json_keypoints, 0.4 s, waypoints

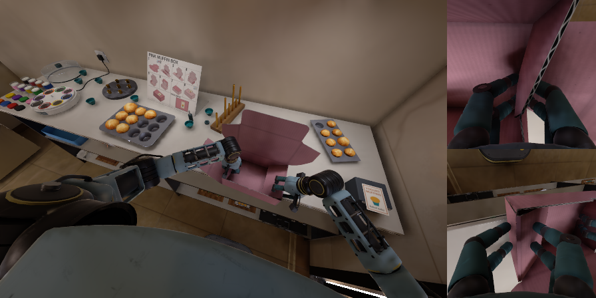R 407 -139 78, 19 30 -94, 7 95 31, 33, tips 19 -24 131, 19 25 131, -19 23 131, -19 -23 131. L 466 92 25, 16 -2 -99, 7 100 0, 0, tips 18 2 130, 19 -10 130, -19 -4 129, -19 8 129. Base. Head 18 55. Camera 117 22 693, 55 18 -82, 31 -95 0
{"right": {"points": [384.2, -174.8, 190.7, 405.3, -164.4, 70.1, 408.7, -114.2, 86.6], "thumb": [18.8, -23.9, 131.2], "index": [18.6, 25.2, 131.4], "middle": [-18.6, 22.9, 130.9], "ring": [-18.6, -23.1, 131.0]}, "left": {"points": [446.8, 94.2, 143.7, 467.1, 102.2, 25.3, 465.7, 82.3, 25.4], "thumb": [18.0, 2.3, 130.0], "index": [18.6, -10.2, 130.1], "middle": [-18.6, -4.0, 128.7], "ring": [-18.6, 8.2, 129.1]}, "base": [0.0, 0.0, 0.000], "head": [0.315, 0.959]}

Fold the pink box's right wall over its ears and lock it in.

{"right": {"points": [387.2, -157.4, 156.0, 407.5, -161.9, 35.0, 411.1, -111.2, 44.8], "thumb": [18.8, -20.2, 131.1], "index": [18.6, 26.6, 131.9], "middle": [-18.6, 22.5, 130.9], "ring": [-18.6, -19.7, 130.9]}, "left": {"points": [449.1, 94.6, 137.5, 468.1, 103.1, 18.9, 466.7, 83.2, 19.0], "thumb": [18.4, -10.9, 123.1], "index": [18.6, 10.4, 119.6], "middle": [-18.6, 13.2, 119.5], "ring": [-18.6, -10.7, 119.9]}, "base": [0.0, -0.1, 0.000]}
